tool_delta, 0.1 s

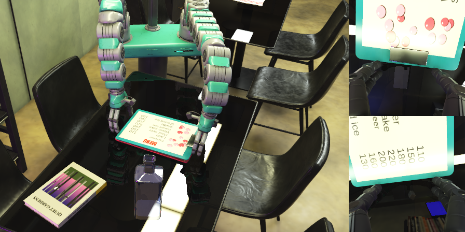R -154 1045 1280, 14 99 -6, -44 1 -90, 106, tips 0 -63 145, 12 61 146, -12 61 146. L 169 1036 1162, -12 99 4, 29 -1 96, 106, tips 0 62 145, 12 -61 147, -12 -61 147. Camera 1065, 4 62 79, 100 -6 0

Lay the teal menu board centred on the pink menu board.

R505499499500501500497t500500501i500494501m500500500 L509500502500502501497t500499500i500505501m500500500
